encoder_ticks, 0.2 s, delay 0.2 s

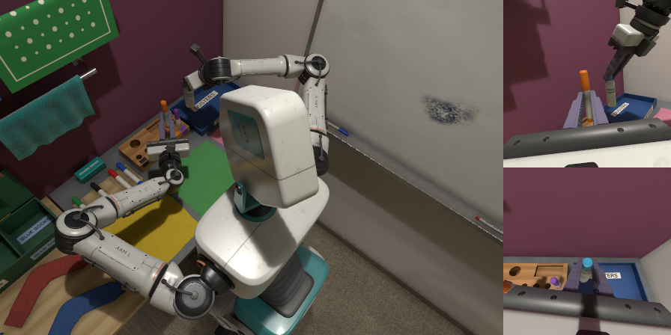R joints 118 56 -104 110 -112 73 -114, 596 -287 955, 70 -10 -71, -14 -99 0, 23. L joints 98 16 -115 113 -17 -59 -62, 546 -129 940, 77 -64 0, -64 -77 -1, 17. Torso joints 203. Base. Camera -84 300 1799, 27 -46 -85, -78 -62 8
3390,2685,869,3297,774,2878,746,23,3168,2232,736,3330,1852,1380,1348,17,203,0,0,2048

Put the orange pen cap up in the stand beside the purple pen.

3382,2688,864,3305,761,2871,756,0,3090,2171,717,3202,1778,1409,1390,0,212,0,0,2048
